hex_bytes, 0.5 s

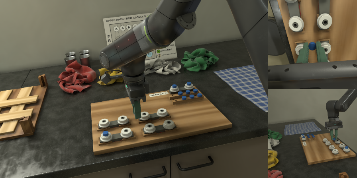R -24 434 630, 0 100 0, -20 0 98, 17. Base. Camera 1375, -4 48 88, 100 8 0

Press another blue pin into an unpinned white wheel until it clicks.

A1C656811800800800FF3800800800
